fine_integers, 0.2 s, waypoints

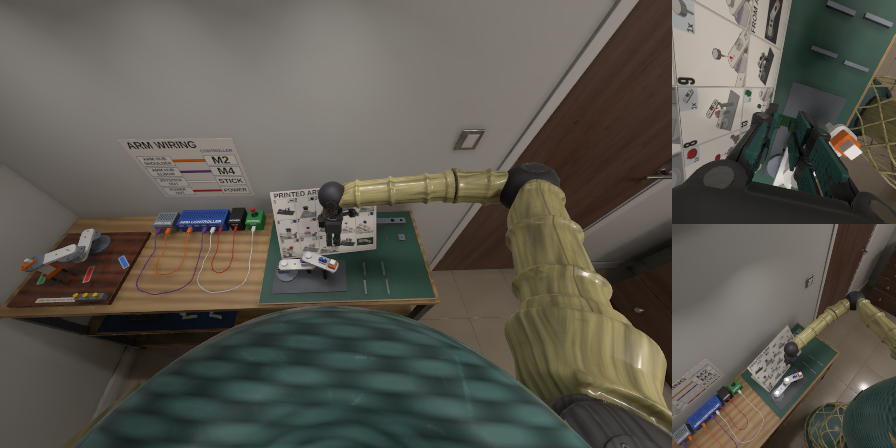R 596 48 175, 1 0 -100, -99 -11 -1, 23. Head 4 52. Camera 125 6 884, 61 4 -79, 7 -100 0
59611,4767,17511,-23382,20891,-80,2278,666,9157

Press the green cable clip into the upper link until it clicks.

58657,7563,18030,-23334,20880,-44,0,691,9154
